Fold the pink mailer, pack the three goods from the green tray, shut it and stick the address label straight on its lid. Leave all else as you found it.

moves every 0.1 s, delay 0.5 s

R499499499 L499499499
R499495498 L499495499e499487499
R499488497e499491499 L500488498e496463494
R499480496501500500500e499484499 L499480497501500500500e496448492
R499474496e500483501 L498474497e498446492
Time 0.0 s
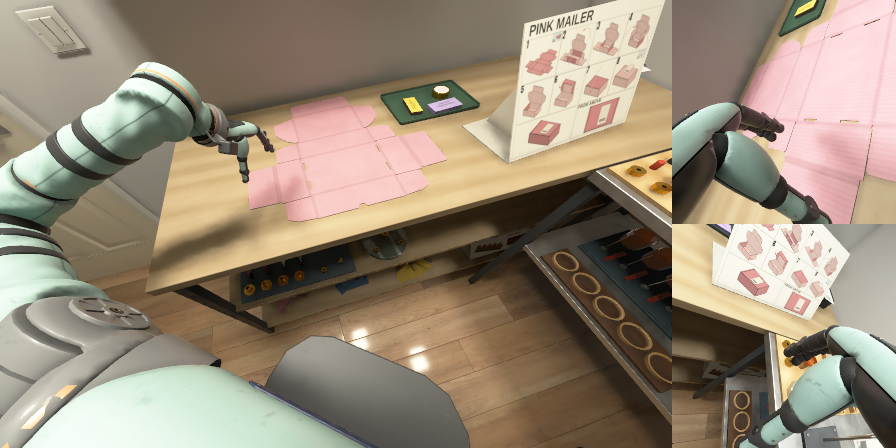C556 R634557289500600500534500594081t513490603i518589604m503590605e629531195 L450580341500600500466500406081t513510603i518411604m503410605e379556284 E521547

R500471498e501483504 L498470498e500451494
R500475499e501484504 L499474499500500499500e501465497
R499478501e500484503 L500477500e501475499
R500480501e500484503 L500480501e501481500
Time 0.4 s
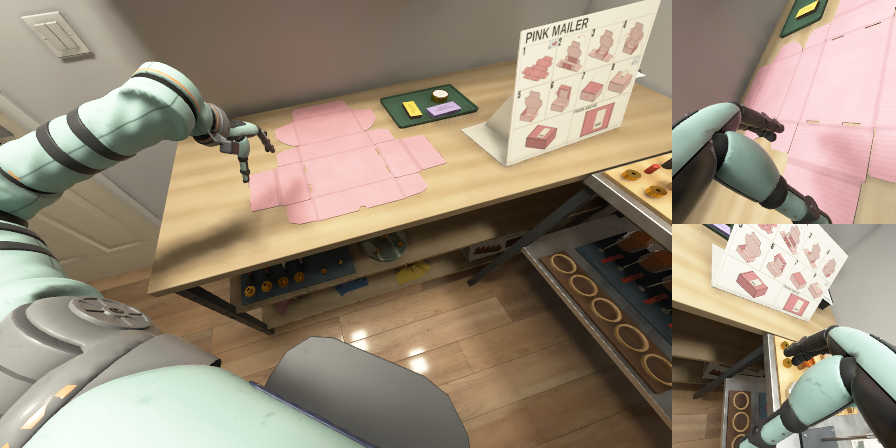C556 R634557290500600500534500594081t513490603i518589604m503590605e630532196 L451580342500600500466500406081t513510603i518411604m503410605e379551284 E521547

R500480500e499483502 L499480500e501482500
R500482499e499484502 L499482499e501483500
R500485499e500486502 L500485499500500500500e501485501
R500490500e500486501 L500490500e502487501
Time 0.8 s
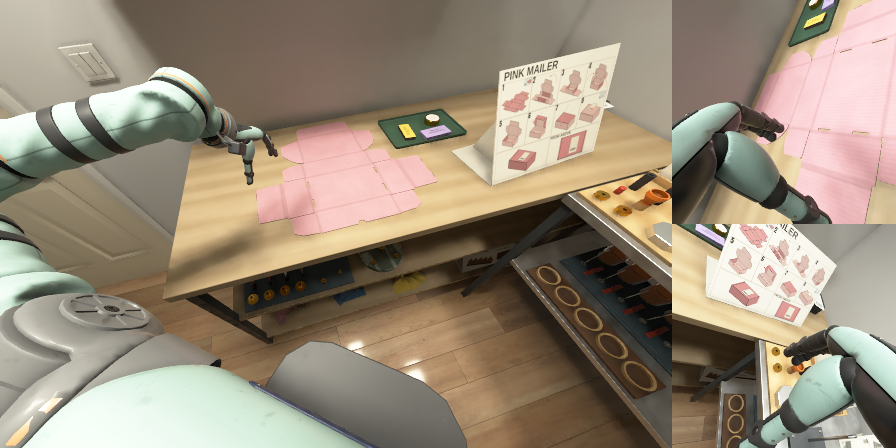C553 R636557295500600501534500594081t513490603i518589604m503590605e631536202 L453580348500600501466501406081t513510603i518411604m503410605e381541288 E521547

Le501493501
R499500499499500500500
hold
hold
